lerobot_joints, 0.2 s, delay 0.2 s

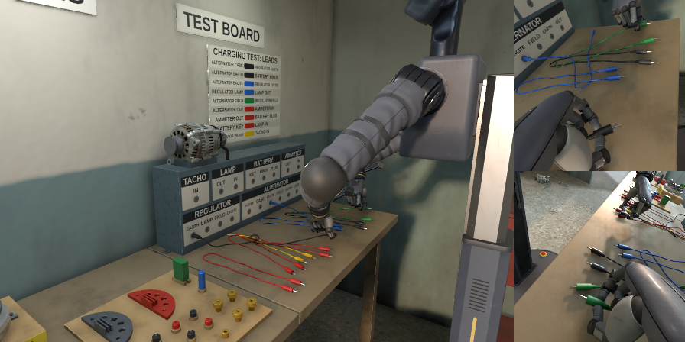R joints 35 61 -72 96 105 -57 -70, 331 -245 30, -28 0 -96, 1 100 -1, 1, tips 19 35 105, 19 57 107, 7 45 63, -10 43 56, -22 42 51. L joints 29 54 -78 113 51 -30 17, 320 99 29, -25 -21 -94, -67 74 1, 1, tips 18 -35 106, 19 -57 107, 7 -45 62, -10 -43 55, -22 -42 50. Torso joints 811. Base. Camera -129 1115 496, 59 -78 -21, -80 -60 0
{"right_j1.pos": 34.6, "right_j2.pos": 60.5, "right_j3.pos": -72.1, "right_j4.pos": 95.5, "right_j5.pos": 105.1, "right_j6.pos": -57.4, "right_j7.pos": -69.8, "right_grip.pos": 1, "right_thumb_x.pos": 19.2, "right_thumb_y.pos": 35.3, "right_thumb_z.pos": 105.4, "right_index_x.pos": 19.0, "right_index_y.pos": 57.1, "right_index_z.pos": 107.4, "right_middle_x.pos": 6.7, "right_middle_y.pos": 44.7, "right_middle_z.pos": 63.1, "right_ring_x.pos": -10.2, "right_ring_y.pos": 42.6, "right_ring_z.pos": 56.2, "right_little_x.pos": -22.0, "right_little_y.pos": 42.0, "right_little_z.pos": 51.1, "left_j1.pos": 28.6, "left_j2.pos": 54.0, "left_j3.pos": -77.9, "left_j4.pos": 113.3, "left_j5.pos": 50.6, "left_j6.pos": -30.2, "left_j7.pos": 16.8, "left_grip.pos": 1, "left_thumb_x.pos": 17.7, "left_thumb_y.pos": -35.5, "left_thumb_z.pos": 105.6, "left_index_x.pos": 18.6, "left_index_y.pos": -56.9, "left_index_z.pos": 107.4, "left_middle_x.pos": 6.6, "left_middle_y.pos": -45.5, "left_middle_z.pos": 62.2, "left_ring_x.pos": -9.7, "left_ring_y.pos": -43.3, "left_ring_z.pos": 54.6, "left_little_x.pos": -22.0, "left_little_y.pos": -42.1, "left_little_z.pos": 50.0, "t1.pos": 811.4, "forward.pos": 0.0, "left.pos": 0.0, "turn_left.pos": 0.0}

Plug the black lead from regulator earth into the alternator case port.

{"right_j1.pos": 34.9, "right_j2.pos": 65.0, "right_j3.pos": -72.4, "right_j4.pos": 102.1, "right_j5.pos": 101.5, "right_j6.pos": -43.4, "right_j7.pos": -45.3, "right_grip.pos": 0, "right_thumb_x.pos": 20.3, "right_thumb_y.pos": 47.2, "right_thumb_z.pos": 98.6, "right_index_x.pos": 20.6, "right_index_y.pos": 46.9, "right_index_z.pos": 102.2, "right_middle_x.pos": 6.7, "right_middle_y.pos": 44.8, "right_middle_z.pos": 63.1, "right_ring_x.pos": -10.5, "right_ring_y.pos": 42.0, "right_ring_z.pos": 55.7, "right_little_x.pos": -21.4, "right_little_y.pos": 41.6, "right_little_z.pos": 51.2, "left_j1.pos": 22.9, "left_j2.pos": 50.7, "left_j3.pos": -67.0, "left_j4.pos": 118.1, "left_j5.pos": 36.0, "left_j6.pos": -45.2, "left_j7.pos": 42.8, "left_grip.pos": 0, "left_thumb_x.pos": 19.1, "left_thumb_y.pos": -46.7, "left_thumb_z.pos": 100.1, "left_index_x.pos": 20.6, "left_index_y.pos": -45.4, "left_index_z.pos": 101.0, "left_middle_x.pos": 6.6, "left_middle_y.pos": -45.4, "left_middle_z.pos": 62.3, "left_ring_x.pos": -10.7, "left_ring_y.pos": -43.3, "left_ring_z.pos": 55.6, "left_little_x.pos": -21.4, "left_little_y.pos": -41.3, "left_little_z.pos": 50.6, "t1.pos": 810.8, "forward.pos": 0.0, "left.pos": 0.0, "turn_left.pos": 0.0}
